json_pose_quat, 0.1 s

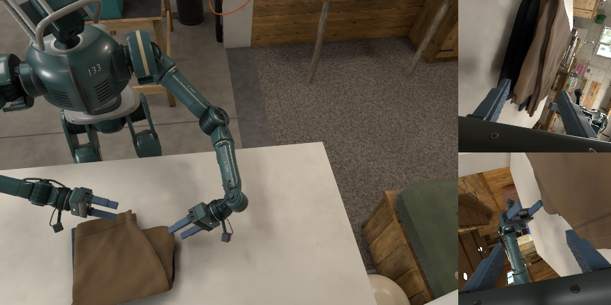R 486 17 132, 38 87 -32, -14 -28 -95, 84. L 586 193 76, 7 -91 -40, 3 -40 92, 66. Base. Camera 1024 226 1086, -55 17 -82, 29 96 0
{"right": {"position": [0.486, 0.017, 0.132], "rotation": [0.573, -0.793, 0.172, -0.118], "gripper": 0.084}, "left": {"position": [0.586, 0.193, 0.076], "rotation": [0.546, 0.837, 0.031, 0.020], "gripper": 0.066}, "base": [0.000, 0.000, 0.000]}

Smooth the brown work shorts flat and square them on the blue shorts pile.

{"right": {"position": [0.484, 0.021, 0.119], "rotation": [0.569, -0.795, 0.174, -0.119]}, "left": {"position": [0.586, 0.193, 0.068], "rotation": [0.558, 0.829, 0.031, 0.020]}, "base": [0.000, 0.000, -0.001]}
